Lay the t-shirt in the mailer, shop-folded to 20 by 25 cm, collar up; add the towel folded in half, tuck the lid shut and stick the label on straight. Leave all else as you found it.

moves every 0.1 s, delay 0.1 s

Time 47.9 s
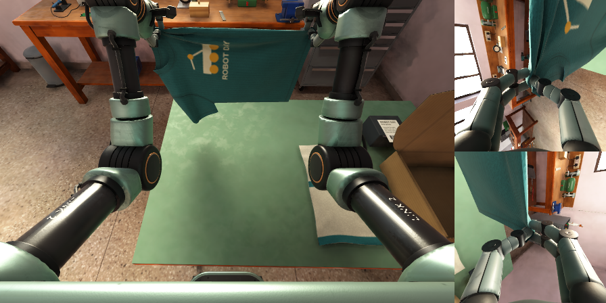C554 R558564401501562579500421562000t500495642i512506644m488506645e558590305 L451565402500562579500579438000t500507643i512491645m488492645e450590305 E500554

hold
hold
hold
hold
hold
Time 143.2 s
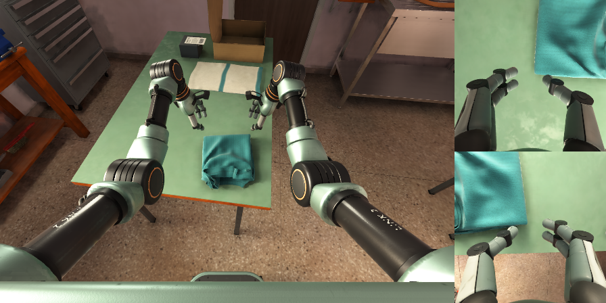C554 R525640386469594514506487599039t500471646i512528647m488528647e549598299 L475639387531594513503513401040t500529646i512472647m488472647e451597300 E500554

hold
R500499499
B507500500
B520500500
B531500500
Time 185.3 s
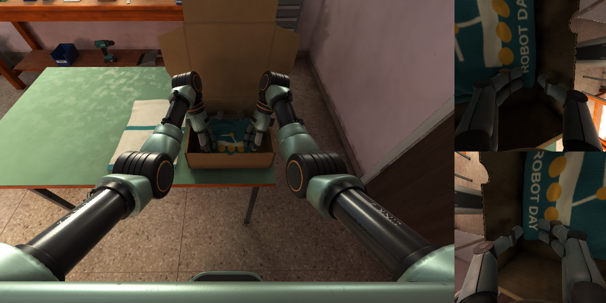C554 R520647359474589462489536593024t500479646i512520647m488520647e546593302 L484647359526589462490463408024t500521646i512480647m488480646e456593302 E500554

hold
R500498499 L500497498
R500493499e500490502 L500492498e499491501
R500484498e500483501 L500485498e499483501
R500477498e500479501 L500477498e499478502
R500476498e500479501 L500476498e499479501
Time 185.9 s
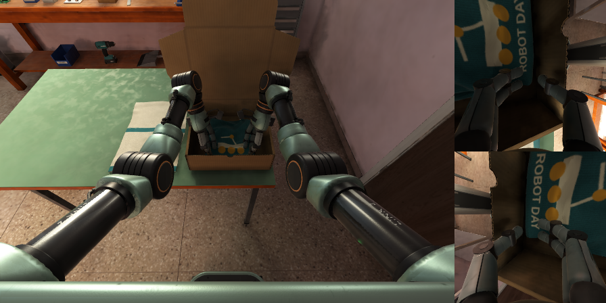C554 R520647359474589462489536593024t500479646i512520647m488520647e546594302 L484646359526589462490463408024t500521646i512480647m488480646e457594302 E500554

R500479498e500480501 L500479498e499480502
R500481498e500479501 L500481499e499479502
R500482498e500479501 L500482499e499479502
R500482499e500479502 L500482498e499480501
R500481499e500479502 L500481498e499480501
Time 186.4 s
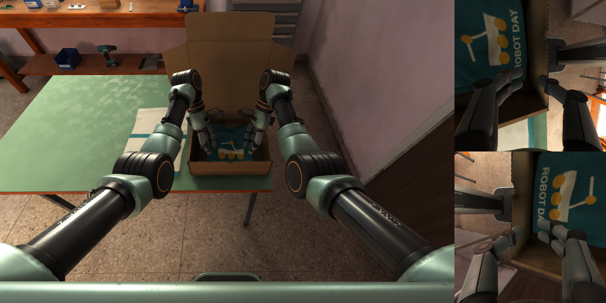C554 R520645359474589462489536593024t500479646i512520647m488520647e546594302 L485645359526589462490463408024t500521646i512480647m488480646e457594302 E500554

R500482498e500479501 L500482498e499480502
R500488498e501479501 L500487498e498479502
Re501486502 Le498486502
L499499499
hold
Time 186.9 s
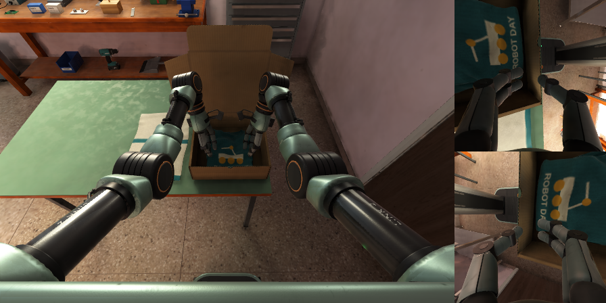C554 R520648359474589462489536593024t500479646i512520647m488520647e546593302 L485647359526589462490463408024t500521646i512480647m488480646e457593302 E500554

hold
hold
R506496502504501499500t500499500i500501500m500501500 L494496502504499500500t500501500i500499500m500499500
R513494507508502498500t500498500i500502500m500502500 L488494507507498501500t500502500i500497500m500498500
R515493509509503498500 L485494509509497502500
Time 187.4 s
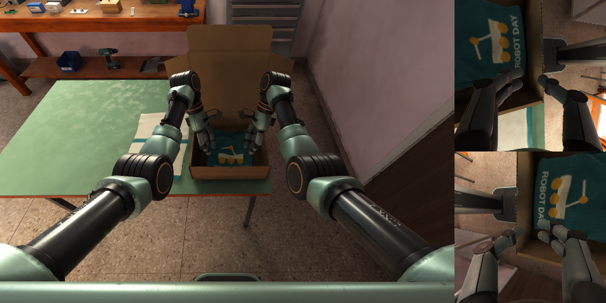C554 R522647361475591466490532594025t500479646i512520647m488521647e546594301 L483646360526590465491467406024t500521646i512480647m488479646e456594301 E500554

R514493509508502498500t500497500i500503500m500503500 L485494509509498502500t500503500i500497500m500497500
R514494509508502498500i500502500 L485494509508498502500m500498500
R514494510508502498500t500497500i500503500m500502500 L486494509508498502500t500503500i500498500m500498500
R515494510508502498500 L485494509508498503500
R514494509508502498500t500498500i500502500m500502500 L485494509508498502500t500502500i500498500m500498500
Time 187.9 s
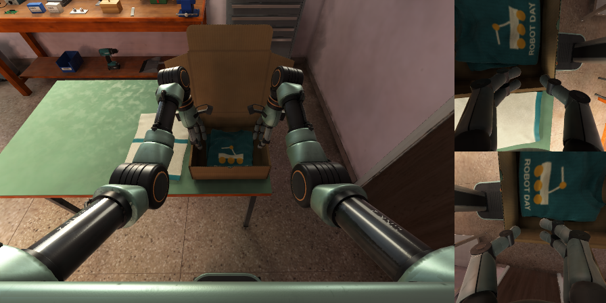C554 R530644367477596482495518598032t500475646i512524647m488524647e549598299 L475644366523595481496482402031t500525646i512476647m488476646e453598298 E500554

R514494509509502498500 L486494509508498502500
R514494510509502498500t500498500i500502500m500503500 L486494509508498502500t500502500i500497500m500497500
R515494510508502498500 L485494510509498502500
R514494510508501498500t500498500i500503500m500503500 L485494509509499502500t500502500i500497500m500497500
R514494509508501498500 L486494509508499502500t500502500
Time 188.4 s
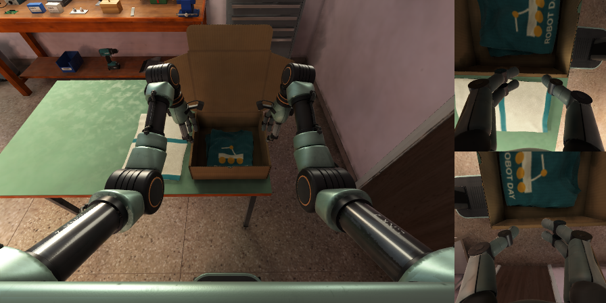C554 R538641374480598498499502600037t500472646i512526647m488527647e552601297 L466641373520598498500498400037t500528646i512473647m488473647e450601297 E500554

R513495508508502498500 L487495509508498502500m500499500
R508497505505501499500 L491496505
R502498501 L497498500
hold
hold
hold
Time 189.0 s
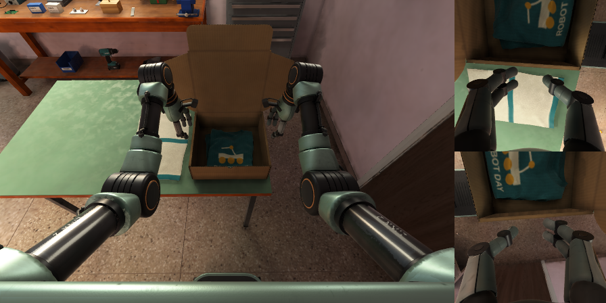C554 R543640377482598507501493600040t500471646i512528647m488528647e555603296 L462640376518598506502506400040t500529646i512472647m488472647e448603295 E500554

hold
L513501505504499497500t500497499i500503499m500502499
L525504511508498493500t500493498i500506498m500505499
L528506512509498492500t500497499i500503499m500502499
L527506512509498492500t500492498i500507499m500506499
L525506512509497492500t500499500i500500501m500500501
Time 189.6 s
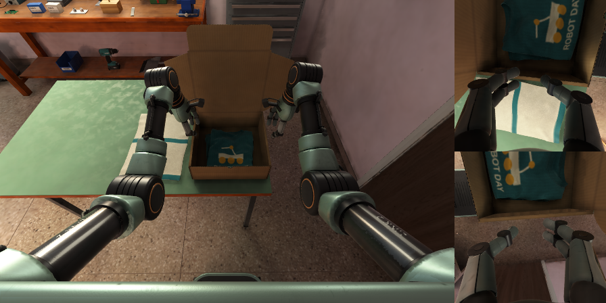C554 R542640377482598507500493600040t500471646i512528647m488528647e555603296 L470642381525596515505515401032t500525644i512476646m488475646e451604294 E500554

L522507512509497493500t500493499i500505500m500505500
L520508511508497494500t500501501i500500501m500499501
L518509511508497495500t500496499i500505499m500504499
L514509511508497497500t500504502i500498501m500499501
L511509510507497498500
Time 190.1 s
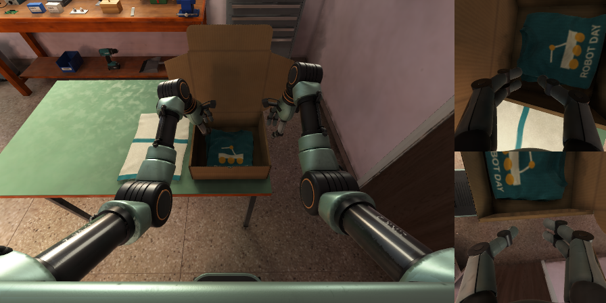C554 R542640377482598507500493600040t500471646i512528647m488528647e555603296 L483646388535588531513529405025t500521644i512479646m488478646e455606291 E500554

L508510510506497499500
L505512510506498500500
L504513511507498500500i500499500
L504515511507497500500
L504516510506497500500
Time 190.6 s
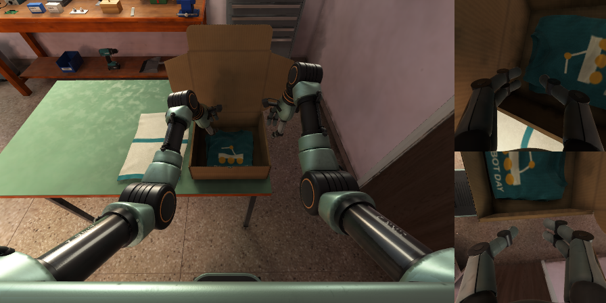C554 R542640377482598507500493600040t500471646i512528647m488528647e555603296 L487652394535584542517538409029t500524646i512477647m488477647e457606290 E500554

L503516509506498500500
L503516508505498500500
L502515507504498500500
L501513505504499500500
L500511503503499500500
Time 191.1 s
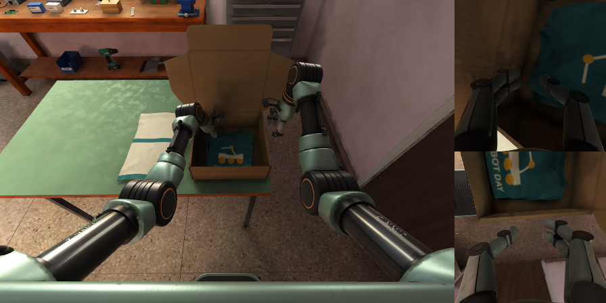C554 R542640377482598507501493600040t500471646i512528647m488528647e555603296 L489662401533579552521548415030t500524646i512477647m488477647e457605292 E500554

L500510500
L500508499
L499507498
L499507498
L500505498
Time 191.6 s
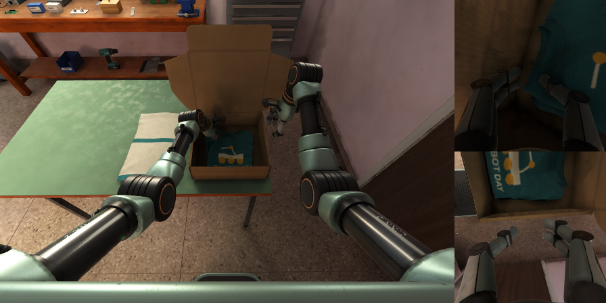C554 R542640377482598507501493600040t500471646i512528647m488528647e555603296 L489668402532577554522550416030t500524646i512477647m488477647e457603294 E500554

L500502499
hold
L499499498
L498499498
L497499499
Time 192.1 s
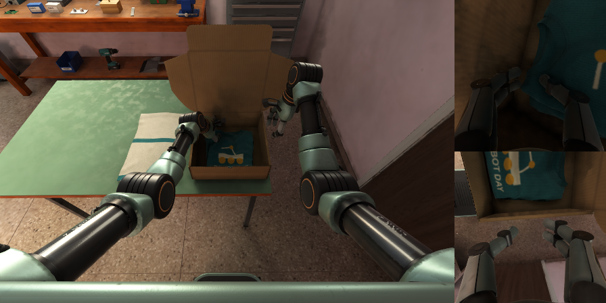C554 R542640377482598507500493600040t500471646i512528647m488528647e555603296 L489670402532577554522550416030t500524646i512477647m488477647e456602295 E500554

L495498500
L493498500
L492498499
L493498499
L495498499
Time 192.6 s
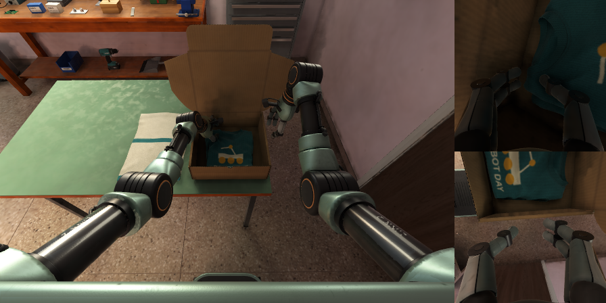C554 R542640377482598507500493600040t500471646i512528647m488528647e555603296 L486670403532577554522550416030t500524646i512477647m488477647e455602295 E500554

L496498499
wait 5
L499498498
hold
hold
hold
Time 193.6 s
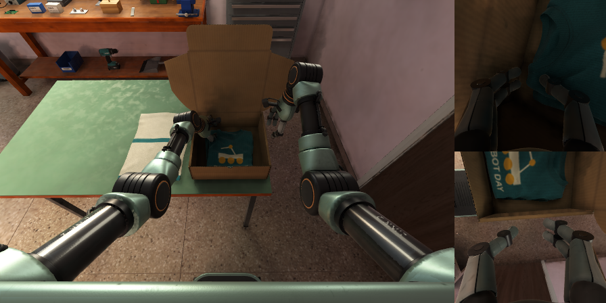C554 R542640377482598507500493600040t500471646i512528647m488528647e555603296 L485670403532577554522550416030t500524646i512477647m488477647e454602295 E500554

L497498499
L495498499
L494498499
L494498499
L496498499
L497498499
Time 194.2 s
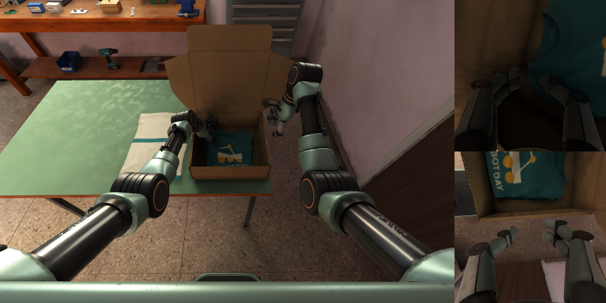C554 R542640377482598507500493600040t500471646i512528647m488528647e555603296 L483670403532577554522550416030t500524646i512477647m488477647e453603295 E500554

L498499499
L498499499
L499498499
hold
hold
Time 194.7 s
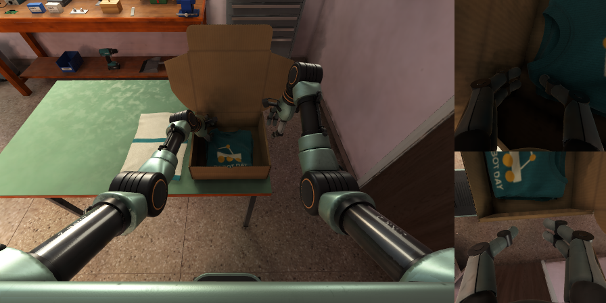C554 R542640377482598507500493600040t500471646i512528647m488528647e555603296 L481670404532577554522550416030t500524646i512477647m488477647e452602296 E500554

hold
R505499497502500499500i500499500m500499500 L500493498
R511500495503501498500 L500488497
R513500494503501498500 L500485496
R512500495503500498500t500501500i500499500 L500485496
R512500495503500498500 L500484496
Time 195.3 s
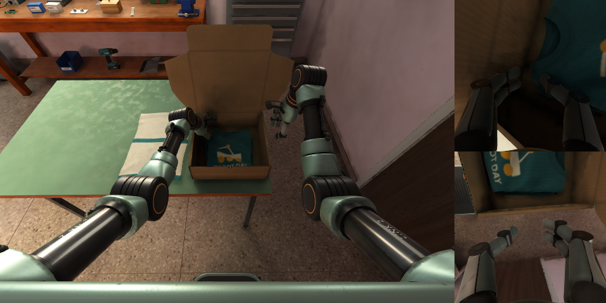C554 R546640376484598510501490599039t500471646i512528647m488528647e556605293 L481666403532577554522550416030t500524646i512477647m488477647e452604294 E500554

R512500495503501498500i500499500m500499500 L500485495
R511500495503501498500 L499483494499501500500
R511500495503500498500t500501500i500499500m500498500 L497481492497501501500
R512500495503500498500 L496480488495502502500
R512500495503500498500i500499500 L495479485494503502500
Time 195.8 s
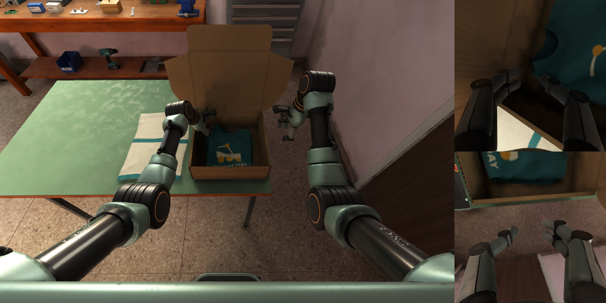C554 R553641374488598516501484599037t500472646i512527647m488527647e559609289 L481658401532579553521548415030t500524646i512477647m488477647e453607290 E500554

R512500495503500497500 L493478482492503503500
R511500495503500497500t500501500i500499500 L491480481491503504500
R511500495503500498500i500499500 L491483481491503504500
R512500495503501498500t500502499m500498499 L490486481491503503500t500501500
R512501495503501498500t500501500i500499500m500499500 L488489481491503503500
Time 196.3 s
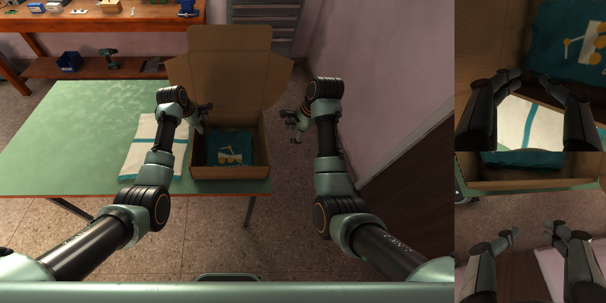C554 R559641372492597522501478598035t500474646i512526647m488526647e563613285 L477648391530587539514537408030t500524646i512477647m488477647e453608290 E500554

R511500496503500498500t500502500m500498500 L486491480491503504500t500502500i500498500m500498500
R511500495502500498500t500501500i500499500m500499500 L482493479491503504500t500502500
R512500495503500498500 L479494478491502504500t500503500i500496500m500496500
R512500495503500498500i500499500 L475494477491502505500t500503500
R512500495503500498500t500501500m500499500 L474495477491503505500t500503500i500497500m500497500
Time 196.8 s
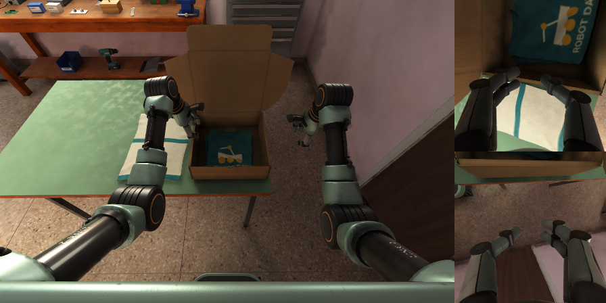C554 R566642370496596527500473596032t500475646i512524647m488524647e567616281 L468643380525594523507521403034t500526646i512475647m488475647e450609290 E500554

R512500495503500498500i500499500 L471496475490502505500t500504500i500496500m500496500
R510500495503500498500i500499500 L472497476490502505500
R507499497 L482498485
L494499495
hold
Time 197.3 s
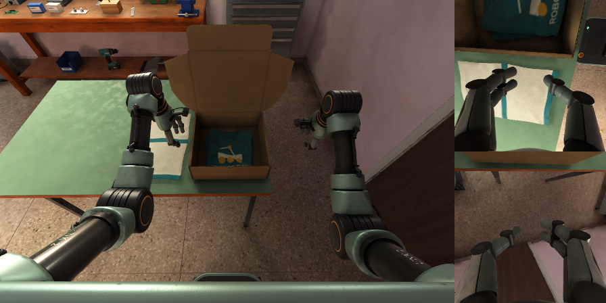C554 R572642369499595531499469595030t500476645i512523647m488523647e572617277 L455642369518598507502507400043t500531646i512470647m488471647e443610289 E500554

hold
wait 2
R499499499
L500499500
hold
hold
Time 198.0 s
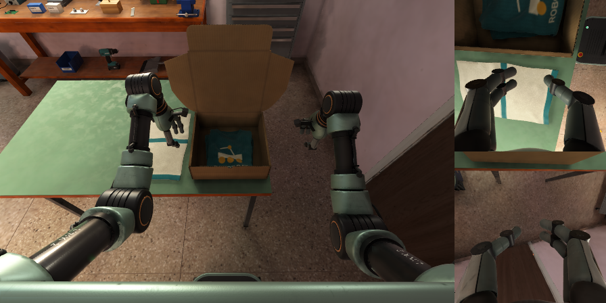C554 R572643369499595531500469595030t500476645i512523647m488523647e572617277 L454642369518598507502507400044t500531646i512470647m488470647e443610289 E500554

hold
B501502500
B503510500
B506521501
B509533502
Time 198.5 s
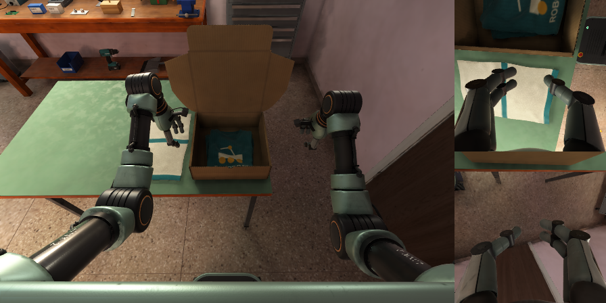C554 R571643369499595531500469595030t500476645i512523647m488523647e570617277 L454642369517598507502507400044t500531646i512470647m488470647e442610290 E500554

B511543502
B513551502
B515558502
B516560502
B517563503
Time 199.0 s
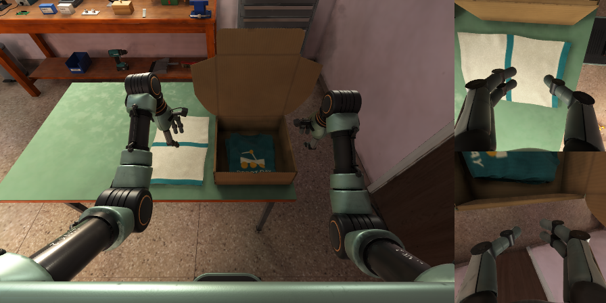C554 R571643369499595531499469595030t500476645i512523647m488523647e568617278 L454642369518598507502507400044t500531646i512470647m488470647e439610290 E500554

B517563503
B516560502
R499499499 B514555502
B513549503
L503498498 B511541502
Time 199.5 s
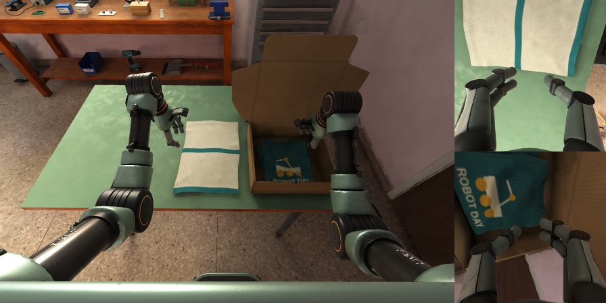C554 R572643369499595531499469595030t500476645i512523647m488523647e573617276 L455642369518598507502507400044t500531646i512470647m488470647e444610289 E500554

B509531501
B505520501
B502509501
hold
hold
